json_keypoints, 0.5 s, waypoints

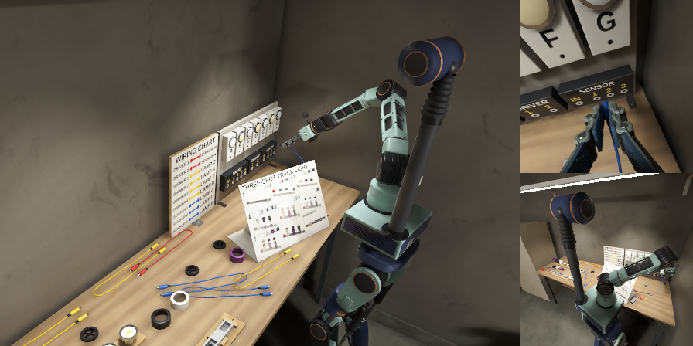R 687 -256 181, 70 15 -70, 21 -98 0, 10. Base. Camera -421 1309 1036, 55 -68 -48, -74 -67 10
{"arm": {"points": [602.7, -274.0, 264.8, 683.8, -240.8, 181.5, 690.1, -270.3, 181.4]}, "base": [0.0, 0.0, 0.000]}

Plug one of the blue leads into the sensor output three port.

{"arm": {"points": [611.3, -282.5, 248.3, 692.9, -251.4, 164.9, 698.3, -276.6, 164.9]}, "base": [0.0, 0.1, 0.000]}
